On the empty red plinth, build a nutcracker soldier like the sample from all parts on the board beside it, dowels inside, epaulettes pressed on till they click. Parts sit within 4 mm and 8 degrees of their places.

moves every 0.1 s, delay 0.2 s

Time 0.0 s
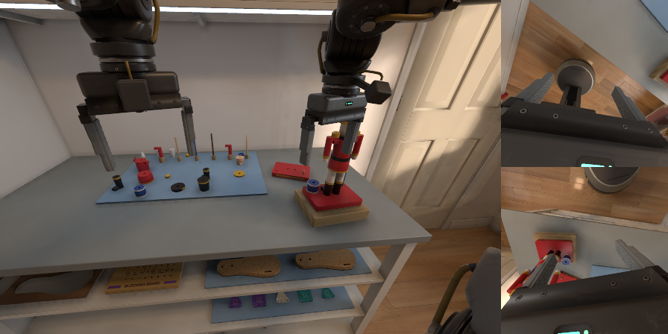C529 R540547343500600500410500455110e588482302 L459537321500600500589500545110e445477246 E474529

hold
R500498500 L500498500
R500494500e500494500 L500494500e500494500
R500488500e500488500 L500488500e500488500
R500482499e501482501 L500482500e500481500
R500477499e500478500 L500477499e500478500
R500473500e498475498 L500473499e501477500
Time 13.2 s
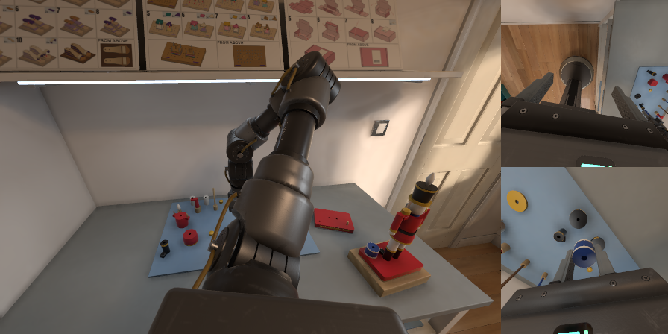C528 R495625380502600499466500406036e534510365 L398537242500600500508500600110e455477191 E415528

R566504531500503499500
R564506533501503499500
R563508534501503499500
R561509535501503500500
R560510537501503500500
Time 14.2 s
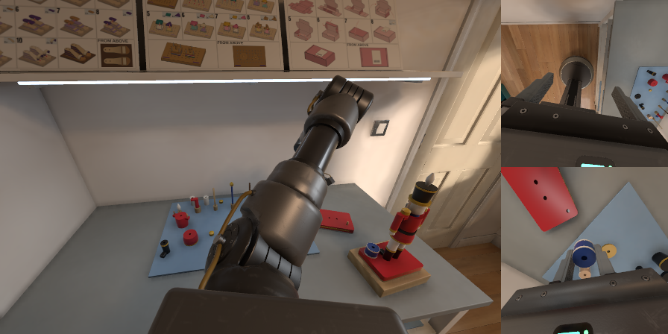C528 R560632415502600499456500410036e550523363 L398538242500600500508500600110e455477191 E415528

R558510517501502500500
R552506496501502500500
R542503475
R530503460e529492475
R520506458500501500500
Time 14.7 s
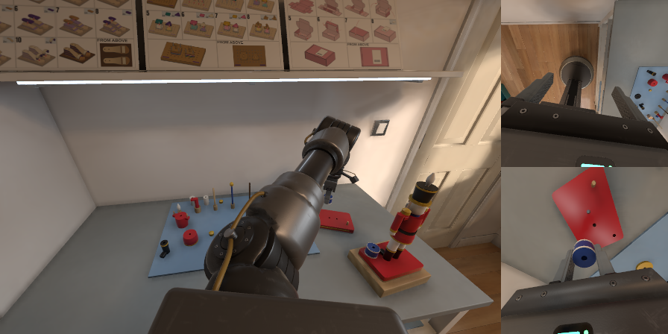C528 R588638425500600500454500411036e554545368 L398537242500600500508500600110e455477190 E415528

R511512469
R505517483
R500516495
R499510500
R500504500
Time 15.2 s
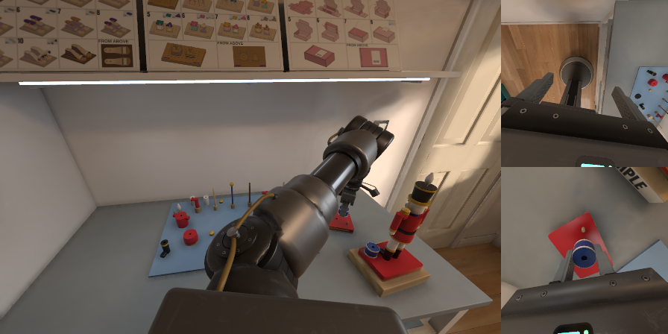C528 R598642410500600500453500412036e565542359 L398537242500600500508500600110e454477191 E415528

hold
hold
hold
hold
hold
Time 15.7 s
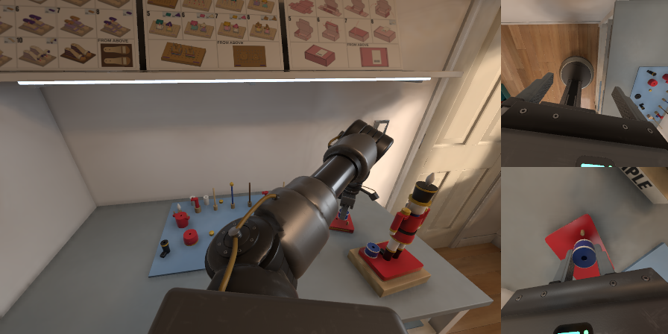C528 R598645409500600500453500412036e566544359 L398537242500600500508500600110e455477191 E415528

hold
hold
hold
R505501496
R510502493
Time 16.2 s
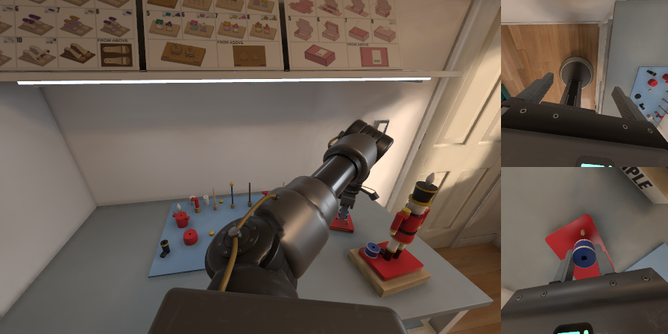C528 R598645409500600500453500412036e566544358 L398537242500600500508500600110e455477191 E415528

R512502491501500501500
R510502493e509507492
R506506495
R502511498
R500513500
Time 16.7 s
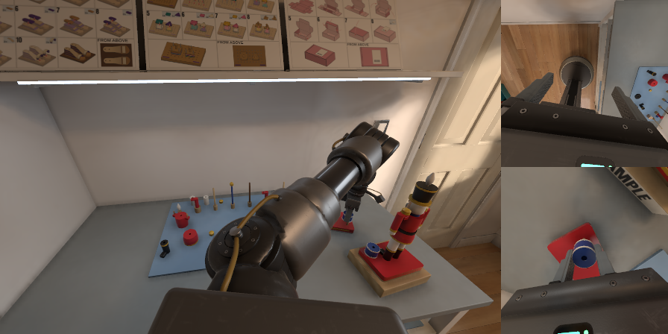C528 R602646406499600501453500412036e568546356 L398537242500600500508500600110e455477191 E415528

R499510501e501512501
R498507501
hold
hold
hold
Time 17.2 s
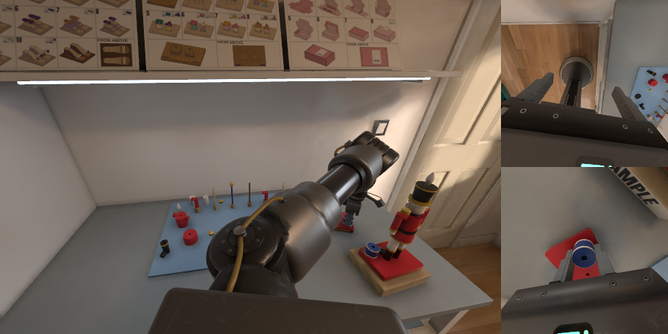C528 R603650406500600500453500412036e569551356 L398537242500600500508500600110e455477191 E415528

R499505500
R500509500500500501512
R500508500
hold
hold
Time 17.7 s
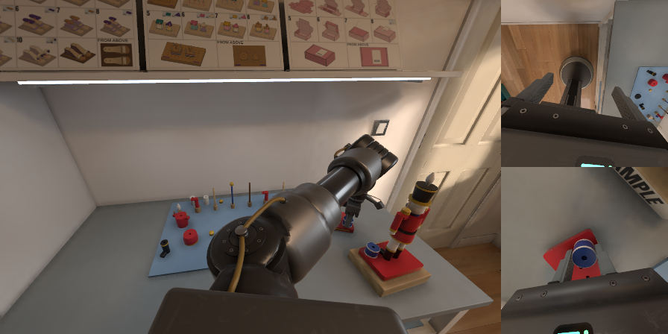C528 R603653406499600500453500412046e569553356 L398537242500600500508500600110e455477191 E415528

R500497499
R500490499
R499482500500500500497
R496473503
R490467507500499500500
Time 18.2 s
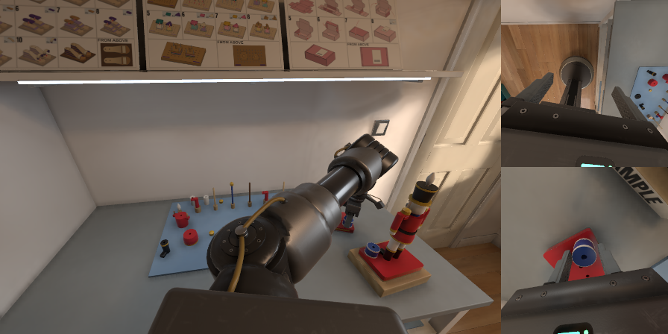C528 R603652406499600500453500412048e569552356 L398537242500600500508500600110e455477191 E415528

R477467517500496500493
R464470526500494501487
R454472534499492501500
R450472538499491501493
R447474540500489501500
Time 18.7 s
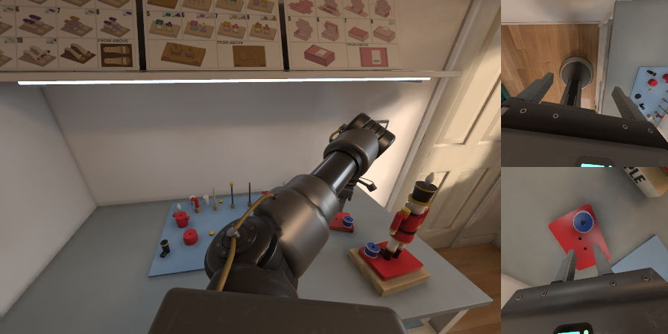C528 R593635414498600500458500409032e565541358 L398537242500600500508500600110e455477191 E415528

R445476540500488501500
R443480539500488500500
R442483539501489499500
R442485537501490499500
R444487533501491499497
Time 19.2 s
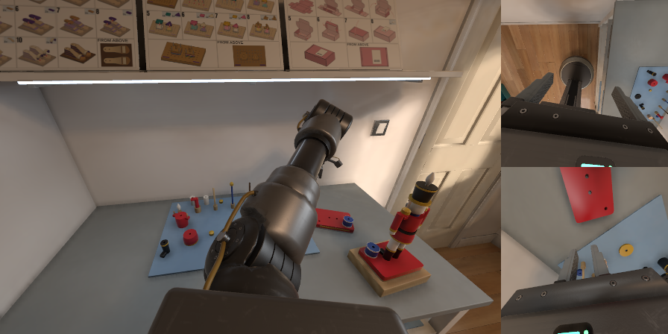C528 R565623433498600499476499403025e546535371 L398537242500600500508500600110e455477191 E415528

R450492527501493499500
R459497521501495500500
R474505513500497500500
R487511506
R496511502500499501500
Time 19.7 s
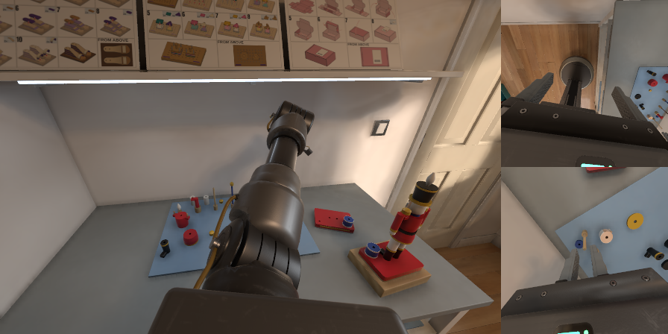C528 R540619448500600500489500401022e526536380 L398537242500600500508500600110e455477191 E415528

R500507500
hold
hold
hold
hold
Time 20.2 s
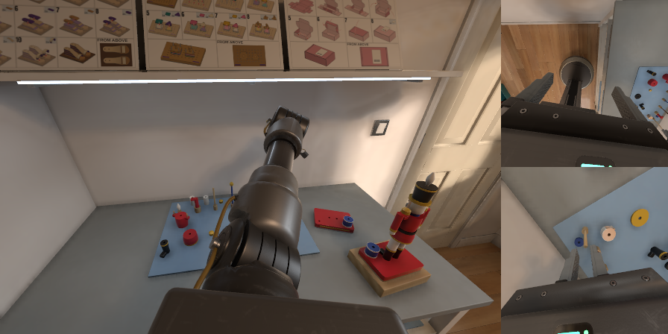C528 R538623448500600500490500401022e524540382 L398537242500600500508500600110e455477191 E415528

hold
R501511499
R501521498
R501525498500500499500
R501520499501500499478
R501512499
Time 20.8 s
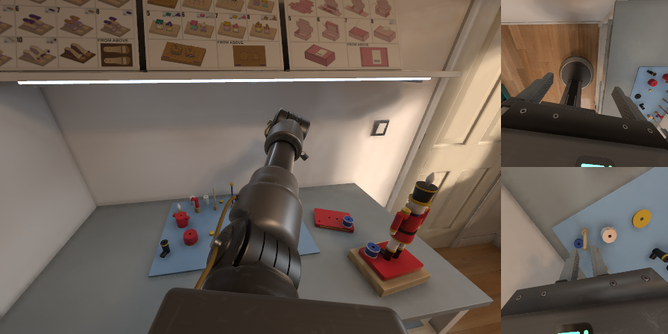C528 R539627448500600500490500401022e525542382 L398537242500600500508500600110e455477191 E415528

hold
hold
hold
hold
R500499500
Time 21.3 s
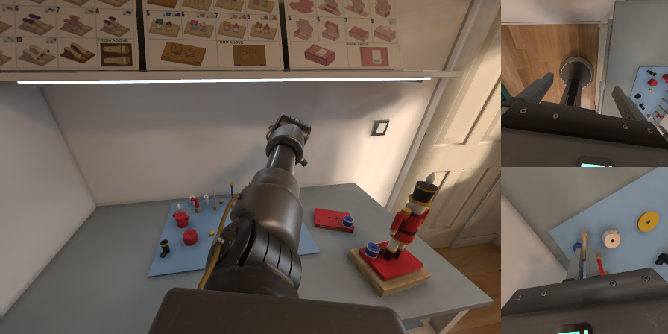C528 R539633448500600501490501401007e526545382 L398537242500600500508500600110e455477191 E415528

R500493500
R500485500
R500477500
R502473498500501500500
R513474492500502500500
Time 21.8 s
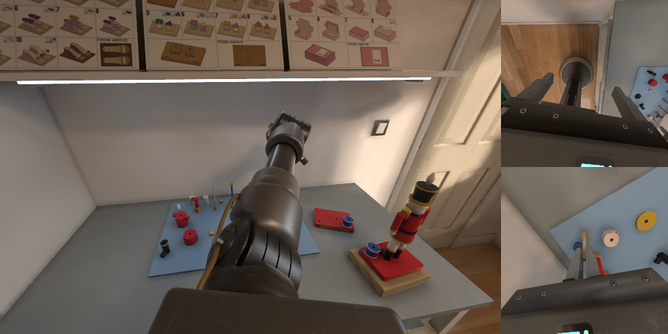C528 R539631448500600500490500400007e526543382 L398537242500600500508500600110e455477191 E415528

R526478485500504501500
R540483478500507501500
R547488472500509501500
R551493468499511500500
R554496465499513500500
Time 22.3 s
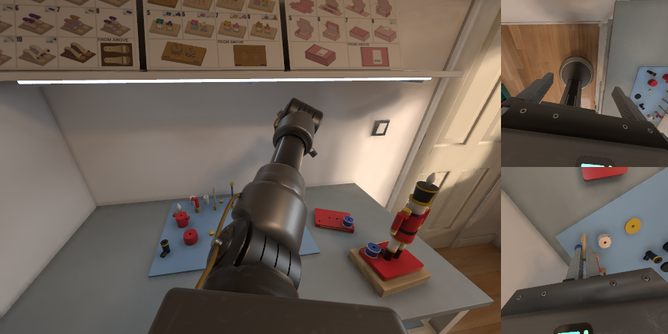C528 R548619443500600501484500401007e533534377 L398537242500600500508500600110e455477191 E415528

R555501465499514500500
R556504466500513500500
R554507470500512499500
R550508473500510499500
R541509477500507499500
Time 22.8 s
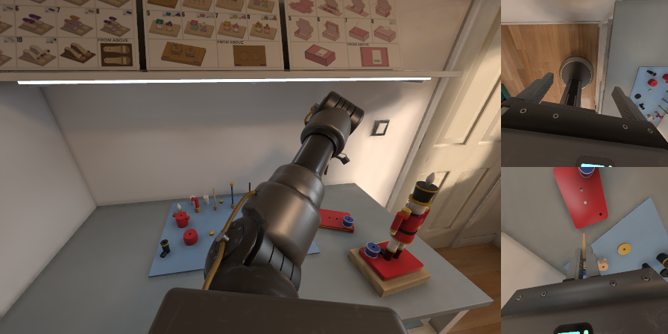C528 R572618428499600500465500406007e551530366 L398537242500600500508500600110e455477191 E415528

R532510482500505499500
R518512489
R507513495
R501510499
hold
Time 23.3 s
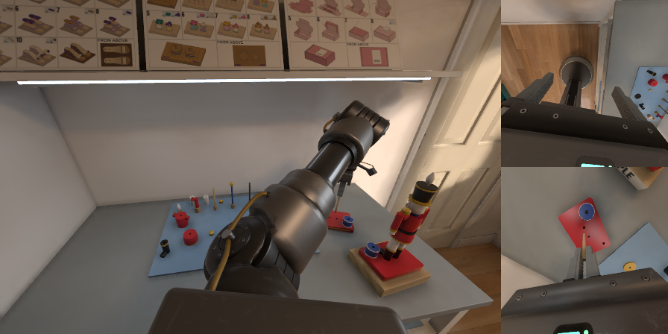C528 R594623416500600500453500412007e561534360 L398537242500600500508500600110e455477191 E415528

R500501500
R500500500
R500500500500501500500
hold
hold
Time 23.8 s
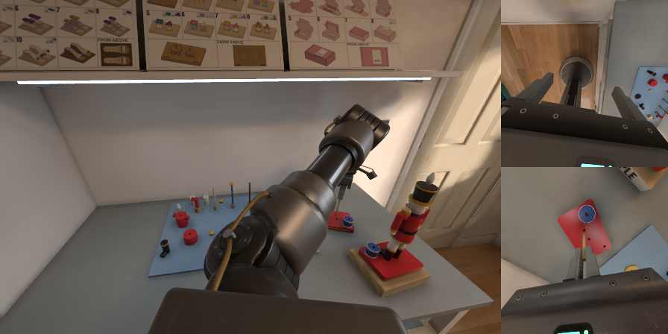C528 R594626416500600500453500412007e561536360 L398537242500600500508500600110e455477191 E415528

hold
hold
R504501496
R507503494
R506505495500500501500
R502507498
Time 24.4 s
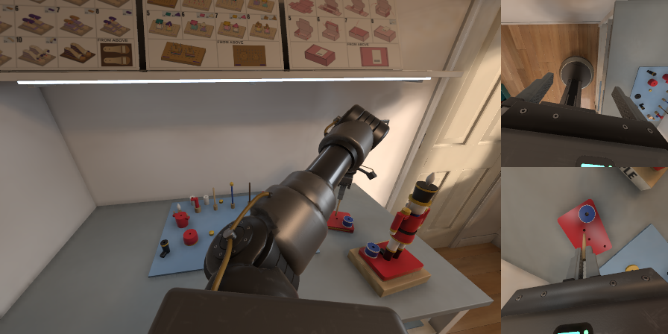C528 R595626415500600500452500412007e562536360 L398537242500600500508500600110e455477191 E415528

R500508500
R499508501
R500505500
hold
R500500499
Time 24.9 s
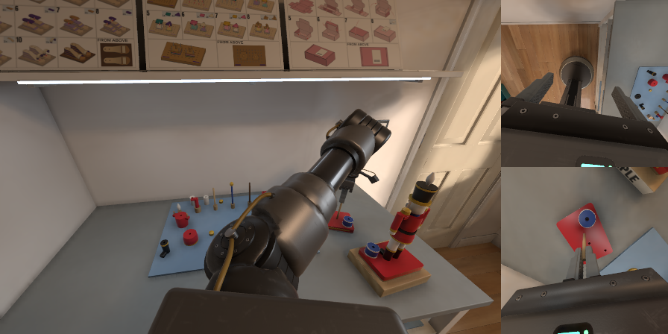C528 R596630414499600500452500412007e563539359 L398537242500600500508500600110e455477191 E415528

hold
hold
R500507500
R500513500500500500511
R500511500
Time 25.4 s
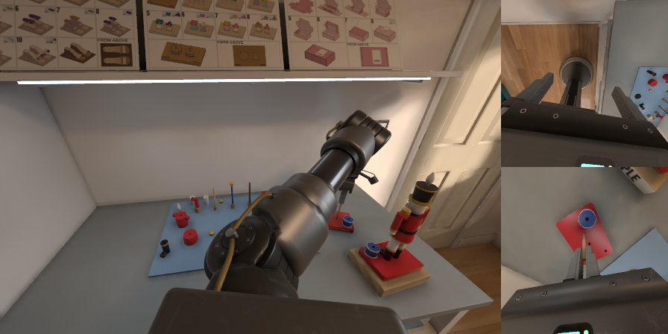C528 R596630414500600500452500412007e563539359 L398537242500600500508500600110e455477191 E415528

R500504500
hold
R500498500
R500490500
R500482500
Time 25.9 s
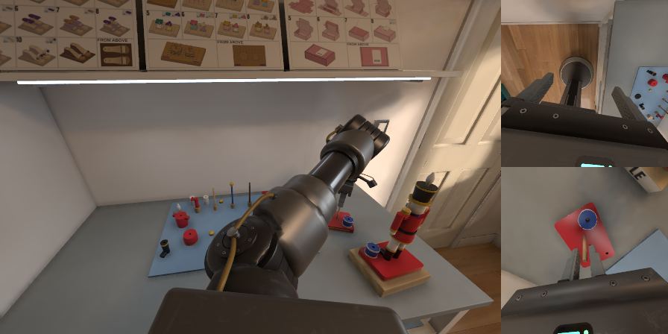C528 R596634414499600500452500412018e563542360 L398537242500600500508500600110e455477191 E415528

R497473500500499500500
R491469502500498500500
R475472506500495500500
R458479511500493500500
R444486514500490500500
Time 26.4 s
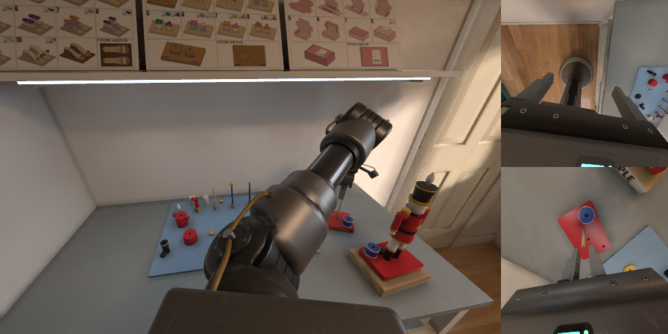C528 R594623415500600500454500411018e562535359 L398537242500600500508500600110e455477191 E415528

R437490515500488500503
R433494514500486500500
R432495512500484501500
R430497511500483501500
R430497510500482501500
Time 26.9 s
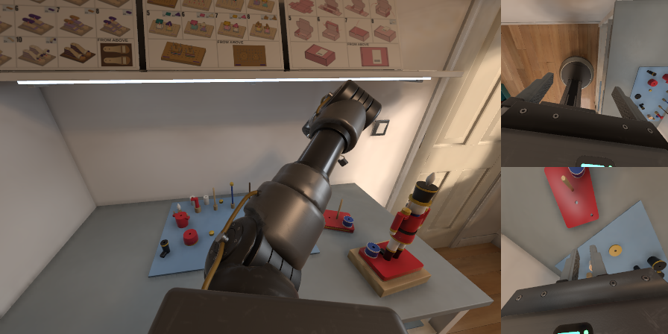C528 R564617422500600500472500404021e554524361 L398537242500600500508500600110e455477191 E415528

R430498510500481501500
R430498510500480500500
R431498511500479500503
R430497511500479500500
R431496511500480501500e458498516
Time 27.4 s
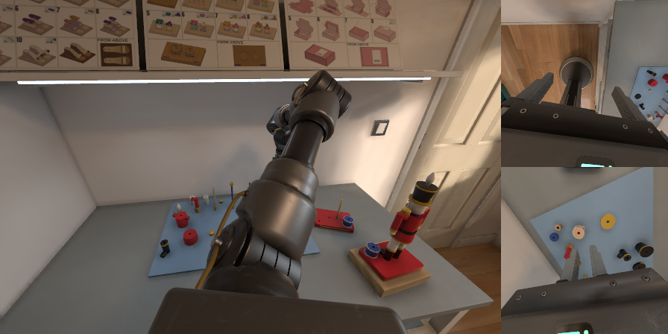C528 R529616427500600500505500400021e540519367 L398537242500600500508500600110e455477191 E415528

R430496512500480501500
R432496511501481500500
R431497509500482500500
R432497507500484500500
R434498505500485500500
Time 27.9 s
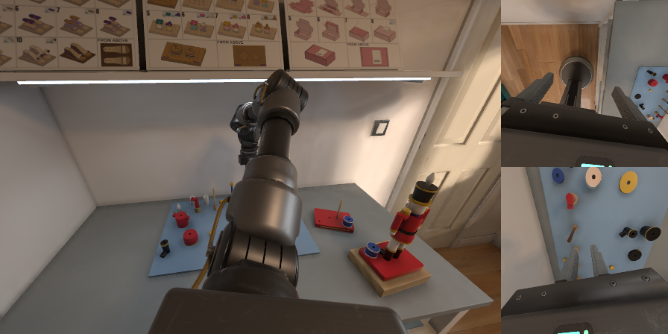C528 R494614433500600500539500408024e518519375 L398537242500600500508500600110e455477191 E415528

R437500503501487501500
R442503502500489501500
R452510501500492501500
R462516501500494501500
R478519500501496500500
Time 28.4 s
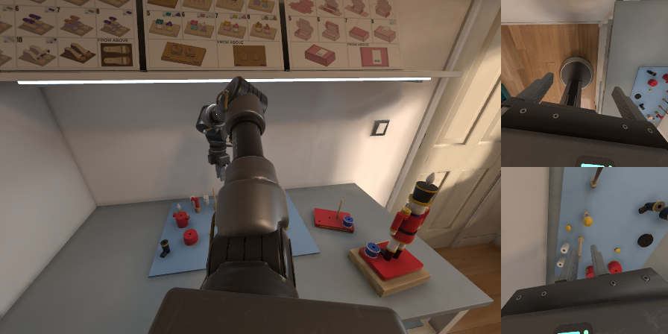C528 R463615435501600500559500420024e494523379 L398537242500600500508500600110e455477191 E415528

R490518500
R498512500500499501500
R500507500
hold
hold
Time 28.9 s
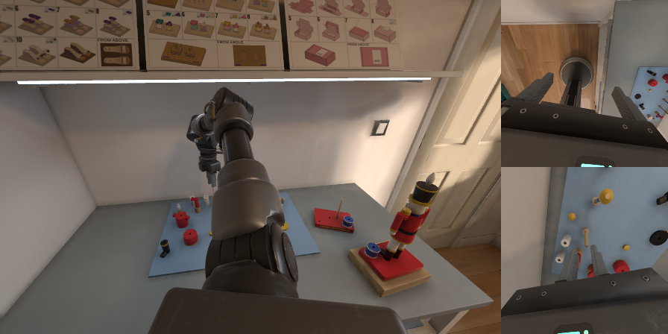C528 R454623435500600500564500423024e485529380 L398537242500600500508500600110e455477191 E415528

hold
hold
hold
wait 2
R502502498
R504505496
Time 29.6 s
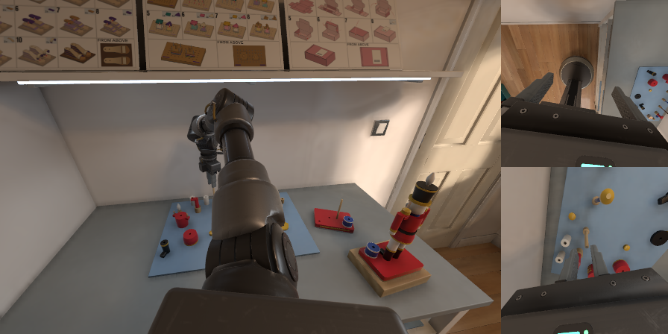C528 R454623435500600500564500423024e485529381 L398537242500600500508500600110e455477191 E415528

R504513497
R503520499
R501522500
R500518500500500500476
R499510500
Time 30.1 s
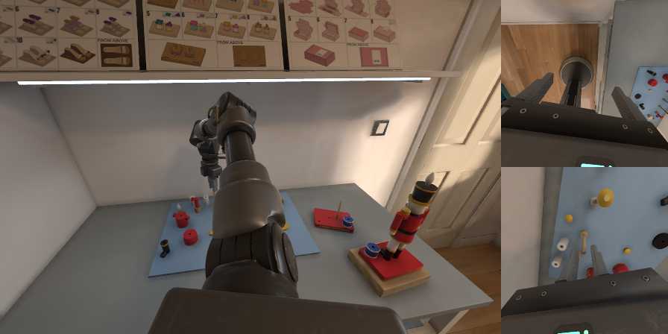C528 R456629434500600500564500423024e487532382 L398537242500600500508500600110e455477191 E415528

hold
R500500499501500500500
R500498500
R500492500
R500484500
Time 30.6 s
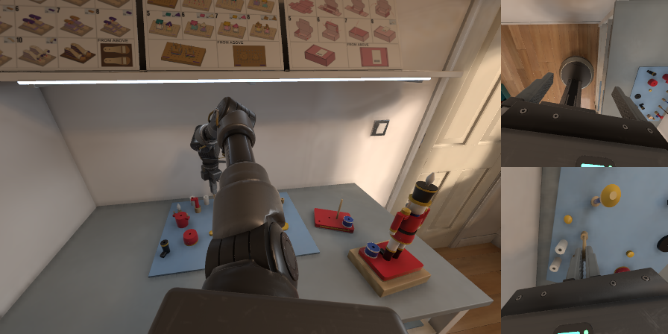C528 R456633434500600500564500423006e486535383 L398537242500600500508500600110e455477191 E415528

R501476499
R503471498
R512472494500502500500
R524477490500503499500e522477493
R537486487499504499500e534480494
